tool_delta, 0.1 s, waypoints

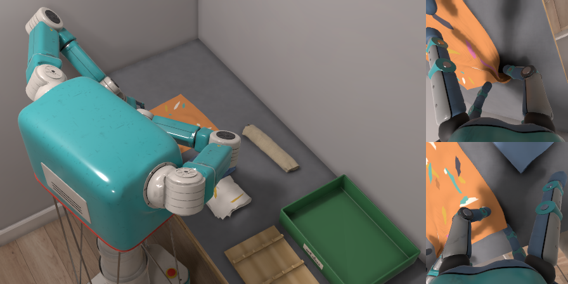R -142 1455 1199, 27 94 20, -70 34 -63, 32, tips 0 -23 123, 93 0 111, 0 23 123, -96 0 108. L -254 1460 1370, 38 89 24, -66 44 -61, 32, tips 0 23 123, 95 0 109, 0 -23 123, -96 0 109. Base. Camera 1484, 1 76 65, 100 -2 0

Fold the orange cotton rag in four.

R500504496499500499496t500503499i503500497m500497499r500500500 L499503496498499499497t500498499i501500499m500503499r500500500 B500500500
